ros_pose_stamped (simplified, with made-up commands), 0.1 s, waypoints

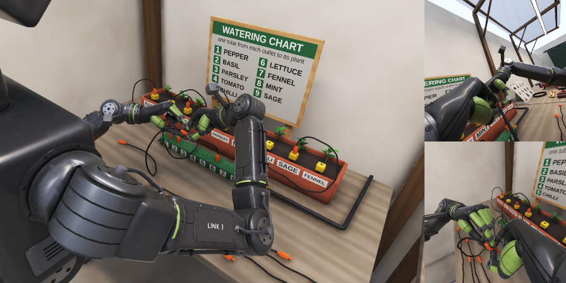R 458 -22 204, -48 46 -75, 70 71 -1, 4, tips 18 29 108, 19 52 109, 7 45 63, -11 43 56, -22 41 51. L 449 -16 221, 22 -82 -53, -45 39 -80, 0, tips 15 -36 124, 16 -57 126, 7 -45 63, -10 -40 57, -21 -40 52. Base. Camera -97 -470 664, 70 45 -56, 58 -81 8
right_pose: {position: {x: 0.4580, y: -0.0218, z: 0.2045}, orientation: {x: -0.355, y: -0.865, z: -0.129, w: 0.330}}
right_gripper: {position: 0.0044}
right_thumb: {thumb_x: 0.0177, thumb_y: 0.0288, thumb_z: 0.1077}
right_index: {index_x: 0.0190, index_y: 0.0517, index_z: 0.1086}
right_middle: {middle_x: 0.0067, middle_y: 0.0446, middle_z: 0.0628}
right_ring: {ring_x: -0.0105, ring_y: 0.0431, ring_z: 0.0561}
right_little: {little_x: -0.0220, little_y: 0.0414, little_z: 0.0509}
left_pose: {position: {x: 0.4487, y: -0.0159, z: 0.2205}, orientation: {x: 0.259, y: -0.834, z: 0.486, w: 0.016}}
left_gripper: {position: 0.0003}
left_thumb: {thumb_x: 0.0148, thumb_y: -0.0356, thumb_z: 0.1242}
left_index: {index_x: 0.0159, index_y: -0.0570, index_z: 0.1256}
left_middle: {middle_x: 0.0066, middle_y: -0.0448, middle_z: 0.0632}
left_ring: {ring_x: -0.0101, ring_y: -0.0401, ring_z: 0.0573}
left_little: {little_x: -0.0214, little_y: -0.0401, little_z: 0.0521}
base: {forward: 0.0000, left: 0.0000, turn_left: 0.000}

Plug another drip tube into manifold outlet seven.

right_pose: {position: {x: 0.4576, y: -0.0221, z: 0.2036}, orientation: {x: -0.356, y: -0.866, z: -0.127, w: 0.327}}
right_gripper: {position: 0.0000}
right_thumb: {thumb_x: 0.0167, thumb_y: 0.0292, thumb_z: 0.1067}
right_index: {index_x: 0.0195, index_y: 0.0482, index_z: 0.1066}
right_middle: {middle_x: 0.0066, middle_y: 0.0448, middle_z: 0.0629}
right_ring: {ring_x: -0.0101, ring_y: 0.0427, ring_z: 0.0573}
right_little: {little_x: -0.0219, little_y: 0.0414, little_z: 0.0510}
left_pose: {position: {x: 0.4489, y: -0.0147, z: 0.2200}, orientation: {x: 0.256, y: -0.838, z: 0.482, w: 0.016}}
left_gripper: {position: 0.0000}
left_thumb: {thumb_x: 0.0189, thumb_y: -0.0638, thumb_z: 0.1117}
left_index: {index_x: 0.0218, index_y: -0.0282, index_z: 0.1115}
left_middle: {middle_x: 0.0065, middle_y: -0.0443, middle_z: 0.0637}
left_ring: {ring_x: -0.0102, ring_y: -0.0413, ring_z: 0.0566}
left_little: {little_x: -0.0214, little_y: -0.0410, little_z: 0.0512}
base: {forward: -0.0002, left: -0.0001, turn_left: 0.000}
